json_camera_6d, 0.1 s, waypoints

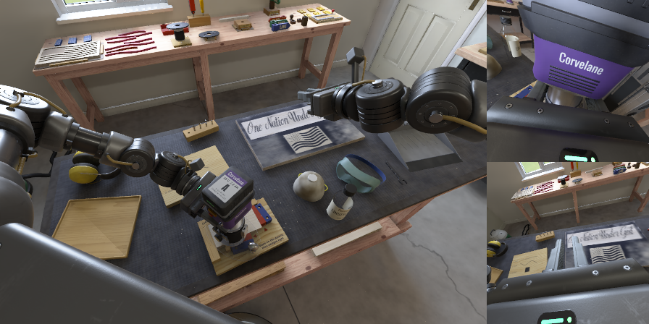R 161 -172 583, -39 -35 85, 90 -33 28, 17. L -27 135 571, 82 56 -14, -54 64 -55, 61. Base. Head 20 50. Camera 669, 0 -64 -77
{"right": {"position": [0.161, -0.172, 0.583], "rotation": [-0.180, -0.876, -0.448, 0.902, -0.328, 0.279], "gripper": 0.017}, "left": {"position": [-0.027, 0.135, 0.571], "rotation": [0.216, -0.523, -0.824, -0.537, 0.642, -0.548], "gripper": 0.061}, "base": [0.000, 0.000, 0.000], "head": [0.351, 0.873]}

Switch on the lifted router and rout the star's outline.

{"right": {"position": [0.161, -0.172, 0.583], "rotation": [-0.184, -0.874, -0.451, 0.903, -0.331, 0.273], "gripper": 0.017}, "left": {"position": [-0.027, 0.129, 0.575], "rotation": [0.221, -0.528, -0.820, -0.534, 0.638, -0.555], "gripper": 0.051}, "base": [0.000, 0.000, -0.001], "head": [0.344, 0.871]}
